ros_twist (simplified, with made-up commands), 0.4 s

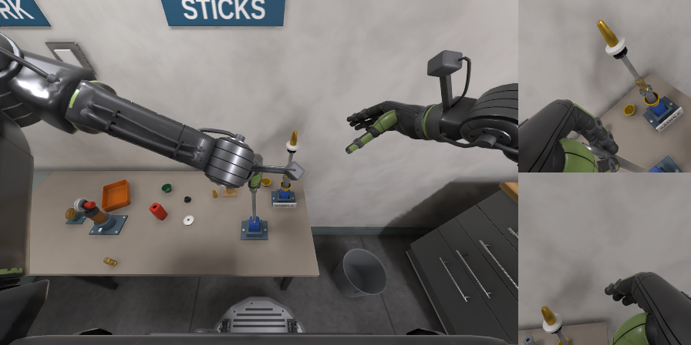R 461 -222 404, 23 63 -74, 94 -34 0, 96, tips 15 -12 123, 21 106 124, 4 106 125, -13 107 122, -28 104 102. L 400 12 276, 0 -1 -100, -99 13 0, 4, tips 16 -37 125, 24 -53 125, 7 -58 126, -10 -42 59, -22 -41 53. Base. Head 0 49. Camera 101 -2 674, 66 0 -75, 0 -100 0

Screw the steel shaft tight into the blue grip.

right_twist: {linear: {x: 0.000, y: 0.001, z: 0.000}, angular: {x: 0.00, y: 0.00, z: 0.00}}
right_gripper: {position: 0.096}
right_thumb: {thumb_x: 0.000, thumb_y: 0.000, thumb_z: 0.000}
right_index: {index_x: 0.000, index_y: 0.000, index_z: 0.000}
right_middle: {middle_x: 0.000, middle_y: 0.000, middle_z: 0.000}
right_ring: {ring_x: 0.000, ring_y: 0.000, ring_z: 0.000}
right_little: {little_x: 0.000, little_y: 0.000, little_z: 0.000}
left_twist: {linear: {x: -0.001, y: 0.002, z: 0.002}, angular: {x: 0.01, y: -0.03, z: -1.63}}
left_gripper: {position: 0.000}
left_thumb: {thumb_x: -0.002, thumb_y: -0.002, thumb_z: 0.000}
left_index: {index_x: 0.000, index_y: 0.000, index_z: 0.000}
left_middle: {middle_x: 0.000, middle_y: 0.000, middle_z: 0.000}
left_ring: {ring_x: 0.000, ring_y: 0.000, ring_z: 0.000}
left_little: {little_x: -0.001, little_y: 0.000, little_z: -0.003}
cmd_vel: {linear: {x: 0.000, y: 0.000}, angular: {z: 0.000}}
head: {pan: 0.00, tilt: 0.00}
